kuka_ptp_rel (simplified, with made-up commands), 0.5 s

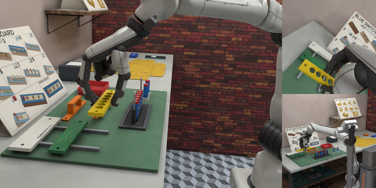R joints -23 1 85 -36 71 7, 607 200 125, -1 -1 -100, 100 0 -1, 31, tips 22 41 176, 34 93 178, 9 93 178, -15 61 79, -31 60 72. Torso joints 196. Base. Camera 439 895 368, 10 -95 -30, -99 -12 4

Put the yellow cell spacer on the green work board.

PTP_REL {A1 -2.17, A2 2.09, A3 8.69, A4 0.02, A5 -11.67, A6 10.19}
GRIP(16.5)
